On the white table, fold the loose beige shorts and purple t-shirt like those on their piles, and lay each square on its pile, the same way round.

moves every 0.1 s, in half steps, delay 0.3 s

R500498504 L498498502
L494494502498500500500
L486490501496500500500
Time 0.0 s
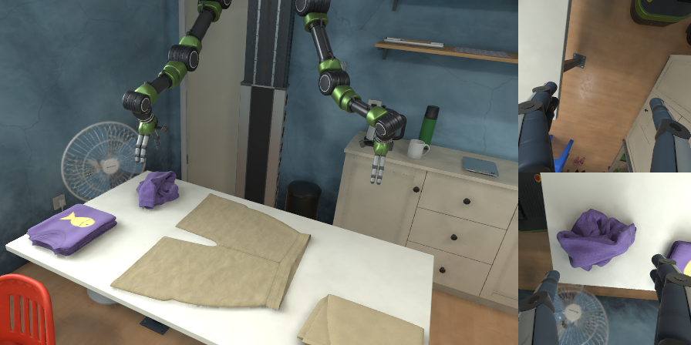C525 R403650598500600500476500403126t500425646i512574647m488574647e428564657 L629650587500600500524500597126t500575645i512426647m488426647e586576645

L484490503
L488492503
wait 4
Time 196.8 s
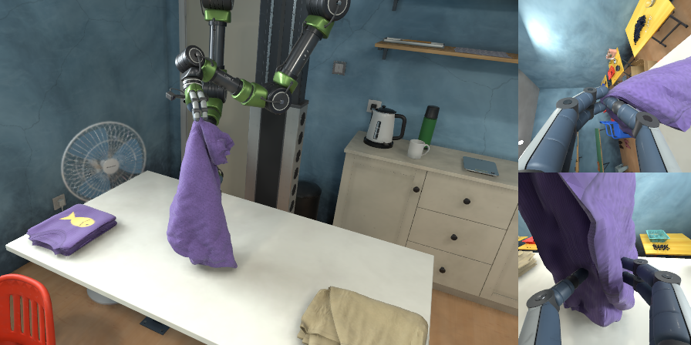C525 R464654518480524405402500521050t500465646i512532647m488532647e462594647 L466582510530528409492596526000t500506645i512497648m488496646e523583591

hold
hold
hold
R502498504
hold
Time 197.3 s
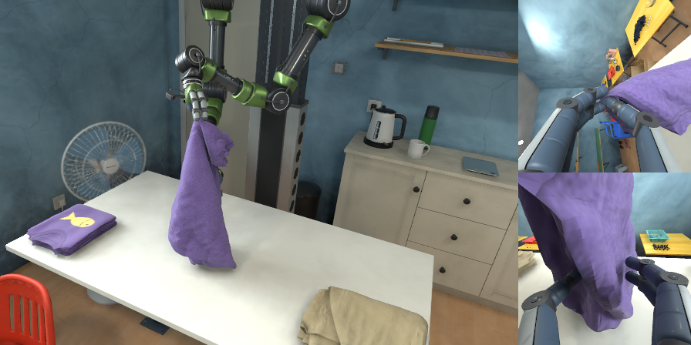C525 R464654518480524405402500521058t500462646i512537647m488537647e462594647 L466582510530528409492596526000t500506645i512497648m488496646e523583591

hold
hold
hold
R502500504
hold
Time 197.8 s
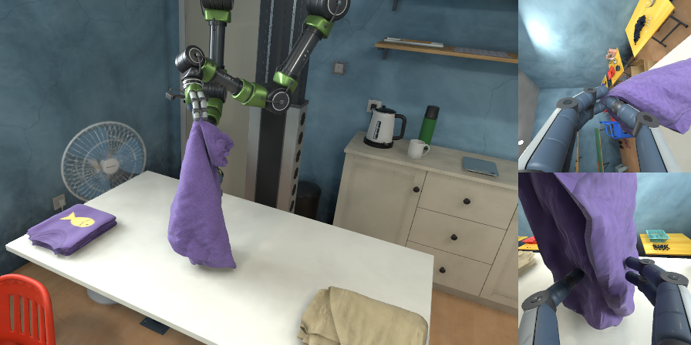C525 R464654518480524405402500521058t500462646i512537647m488537647e462594647 L466582510530528409492596526000t500506645i512497648m488496646e523583591

hold
R502498504500498500500
hold
R502496506
R503496508
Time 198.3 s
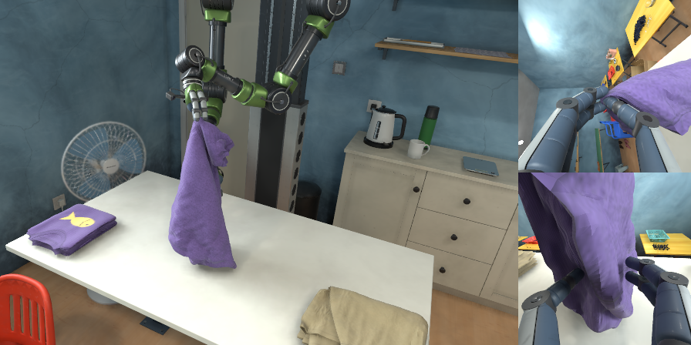C525 R464654518480524405402500521058t500462646i512537647m488537647e462594648 L466582510530528409492596526000t500506645i512497648m488496646e523583591

R505494512
R505492514
R505490516
R505490520
R506490522
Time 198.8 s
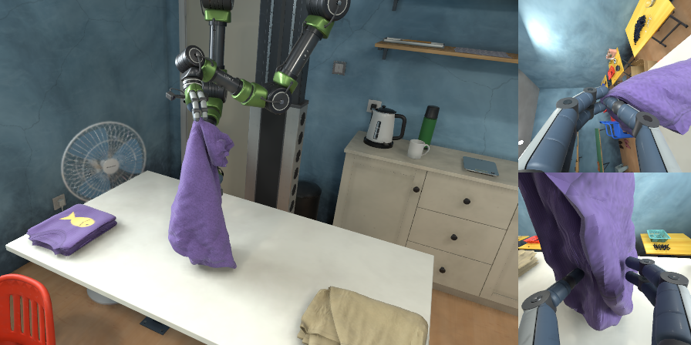C525 R464654519481524405402500520058t500462646i512537647m488537647e462594649 L466582510530528409492596526000t500506645i512497648m488496646e523583591

R506488524
R506488524
R506488526
R506486526
R506486528
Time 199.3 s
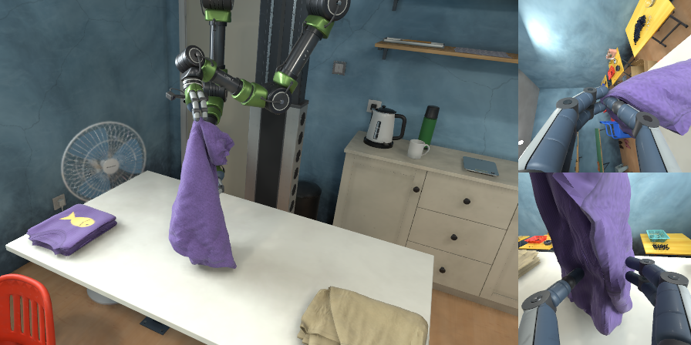C525 R465652523481524405402500520058t500462646i512537647m488537647e463594655 L466582511530528409492596526000t500506645i512497648m488496646e523583591

R505488520
hold
hold
hold
hold
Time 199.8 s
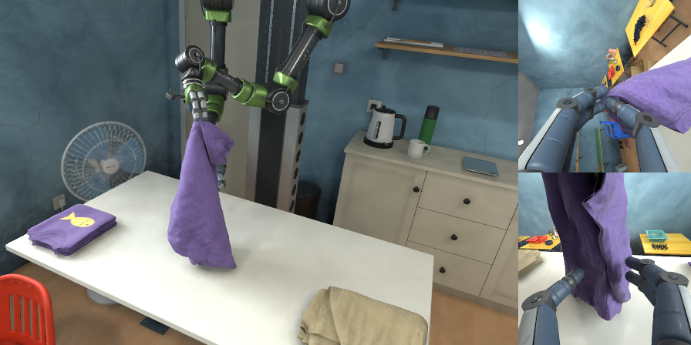C525 R466649528481524405402500520059t500462646i512537647m488537647e463594660 L466582511530528409492596526000t500506645i512497648m488496646e523583591

hold
hold
R504500502
hold
hold
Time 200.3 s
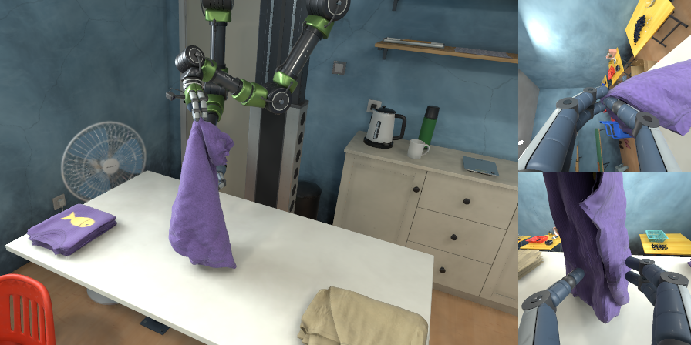C525 R466649528481524405402500520059t500462646i512537647m488537647e463594660 L466582510530528409492596526000t500506645i512497648m488496646e523583591

R502498500
hold
hold
hold
hold
hold
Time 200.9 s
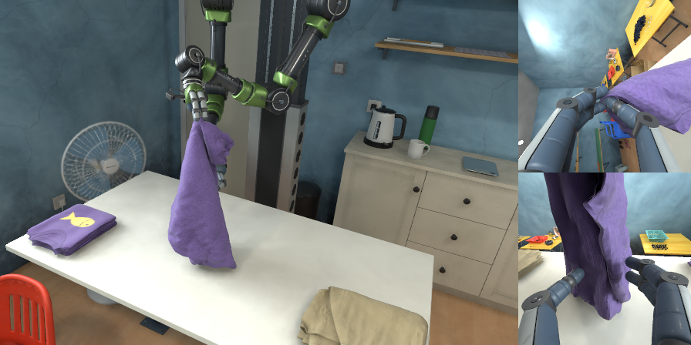C525 R466649528481524405402500520059t500462646i512537647m488537647e463594660 L466582510530528409492596526000t500506645i512497648m488496646e523583591

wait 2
R500500500500502500500t500505500i500495500m500495500
R498500500
R496502496498504500500t500505500i500495500m500495500
R494502496498504500500t500506500i500495500m500495500
R494504494498504500500t500502500i500498500m500499500
R494504494498504500500t500508498i500494499m500494499
